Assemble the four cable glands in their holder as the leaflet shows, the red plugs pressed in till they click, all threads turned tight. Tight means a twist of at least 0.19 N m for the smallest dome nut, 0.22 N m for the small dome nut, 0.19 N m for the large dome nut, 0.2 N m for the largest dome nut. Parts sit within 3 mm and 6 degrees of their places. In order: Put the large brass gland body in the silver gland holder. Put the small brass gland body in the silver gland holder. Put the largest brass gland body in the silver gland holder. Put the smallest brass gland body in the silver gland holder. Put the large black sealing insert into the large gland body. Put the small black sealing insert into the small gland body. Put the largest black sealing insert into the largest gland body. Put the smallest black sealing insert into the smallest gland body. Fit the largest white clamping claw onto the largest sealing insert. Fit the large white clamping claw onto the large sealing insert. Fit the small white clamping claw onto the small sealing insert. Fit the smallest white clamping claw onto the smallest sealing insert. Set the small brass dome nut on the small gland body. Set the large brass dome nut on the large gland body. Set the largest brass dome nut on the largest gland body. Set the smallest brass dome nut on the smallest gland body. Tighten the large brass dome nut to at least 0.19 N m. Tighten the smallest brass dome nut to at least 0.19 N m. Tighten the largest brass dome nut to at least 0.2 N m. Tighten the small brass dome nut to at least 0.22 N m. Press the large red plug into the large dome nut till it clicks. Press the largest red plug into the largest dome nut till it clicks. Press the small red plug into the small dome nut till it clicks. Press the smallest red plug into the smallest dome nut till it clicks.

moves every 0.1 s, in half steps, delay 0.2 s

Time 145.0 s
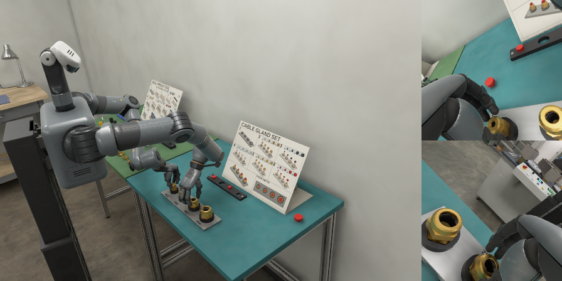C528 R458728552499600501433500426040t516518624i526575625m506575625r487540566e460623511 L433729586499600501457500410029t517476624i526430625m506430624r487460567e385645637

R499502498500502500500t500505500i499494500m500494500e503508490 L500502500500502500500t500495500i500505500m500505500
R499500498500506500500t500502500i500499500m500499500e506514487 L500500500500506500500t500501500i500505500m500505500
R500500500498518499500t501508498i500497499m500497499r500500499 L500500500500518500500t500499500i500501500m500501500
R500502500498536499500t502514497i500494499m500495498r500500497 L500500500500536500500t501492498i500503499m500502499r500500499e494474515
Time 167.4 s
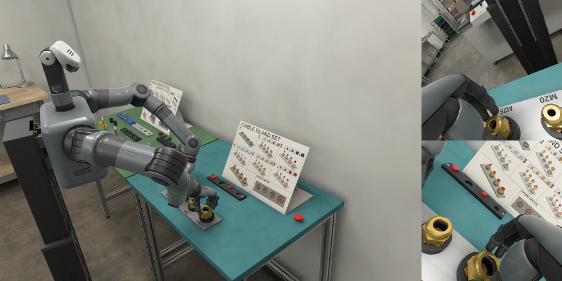C528 R472727533500600500568501573048t516513624i526578625m506578625r487542557e457621446 L445728570500600501544499590031t517477624i526431624m506430624r486457556e401628628

R501500498499396502500r500499505 L501498498498396499500r500501505
R501500498499396502500r500499505 L501498498499396498500r500500504
R500498500501396502500 L501498496499398498500
R500498500502396501500 L501500496498398499500r500500502
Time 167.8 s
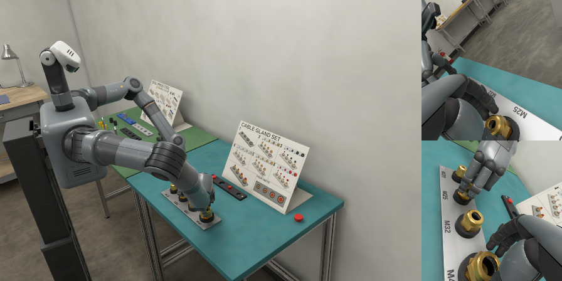C528 R472727534500600500498500600049t516514624i526579625m506579625r487541563e458618448 L445729570499600501469499595033t517478624i526429625m506429624r487460564e392623638

R502500499500396500500 L501500496500398500500
R502500501498396499500 L502500501502398499500e523508484
R499500502498396499500 L499500504502398499500e508548492
R498500501498396501500 L495502503502396501500
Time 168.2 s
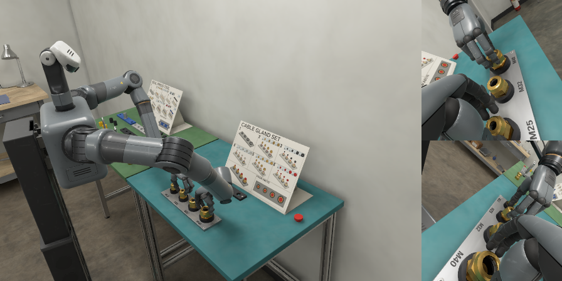C528 R472727533500600501423499563049t516514624i526579625m506579625r487540567e464622465 L446728569499600500408499538033t517478624i526429625m506428624r487460567e395617635

R499498502498396501500 L498502501502398501500
R501498502500398500500 L499500498502400501500e530560461
R502500501500396500500 L499500496502398501500
R500500500498396499500 L499500496504396501500e525570449
